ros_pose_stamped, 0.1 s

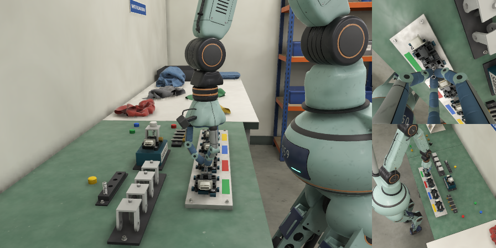R 319 56 69, -1 0 -100, 26 -97 0, 4, tips 0 -10 146, 8 4 146, -9 5 146. Base. Camera 471 773 364, -14 -95 -27, -99 15 -2
pose: {position: {x: 0.3185, y: 0.0560, z: 0.0689}, orientation: {x: -0.991, y: -0.132, z: 0.004, w: 0.000}}
gripper: {position: 0.0041}
thumb: {thumb_x: 0.0000, thumb_y: -0.0103, thumb_z: 0.1460}
index: {index_x: 0.0082, index_y: 0.0044, index_z: 0.1458}
middle: {middle_x: -0.0092, middle_y: 0.0053, middle_z: 0.1458}
base: {forward: 0.0000, left: 0.0000, turn_left: 0.000}

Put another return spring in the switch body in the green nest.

pose: {position: {x: 0.3186, y: 0.0566, z: 0.0680}, orientation: {x: -0.991, y: -0.132, z: 0.004, w: 0.002}}
gripper: {position: 0.0000}
thumb: {thumb_x: 0.0000, thumb_y: -0.0008, thumb_z: 0.1411}
index: {index_x: -0.0037, index_y: -0.0024, index_z: 0.1380}
middle: {middle_x: 0.0029, middle_y: -0.0018, middle_z: 0.1383}
base: {forward: 0.0000, left: -0.0002, turn_left: 0.000}
